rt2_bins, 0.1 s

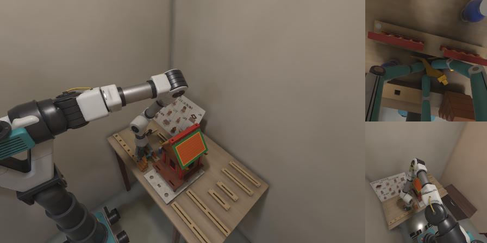R 105 -479 12, 0 -2 -100, -98 21 0, 17, tips 0 -10 199, 16 9 200, -14 8 199. Base. Camera -578 -183 1037, 54 -48 -69, -61 -79 7

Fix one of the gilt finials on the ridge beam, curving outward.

0 128 128 128 128 128 128 250 128 131 127 123 125 127 132 126 127 128 128 128
